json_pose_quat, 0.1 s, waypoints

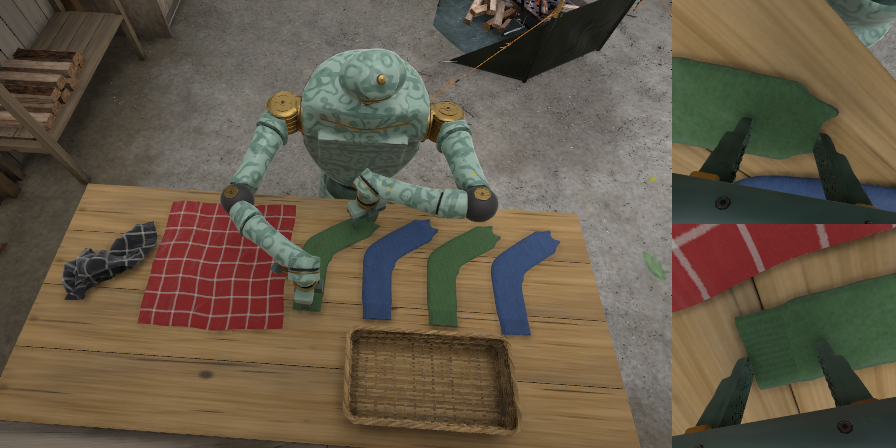R 636 -133 815, 1 -1 -100, -100 7 -1, 60. L 378 24 817, 0 0 -100, -48 88 0, 58. Base. Camera 981 -40 1900, -48 -2 -88, -7 100 1
{"right": {"position": [0.636, -0.133, 0.815], "rotation": [0.000, -0.684, 0.730, -0.005], "gripper": 0.060}, "left": {"position": [0.378, 0.024, 0.817], "rotation": [0.002, -0.246, 0.969, 0.000], "gripper": 0.058}, "base": [0.000, 0.000, 0.000]}

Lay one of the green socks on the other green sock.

{"right": {"position": [0.636, -0.133, 0.808]}, "left": {"position": [0.379, 0.023, 0.809], "rotation": [0.001, -0.252, 0.968, -0.002], "gripper": 0.057}}
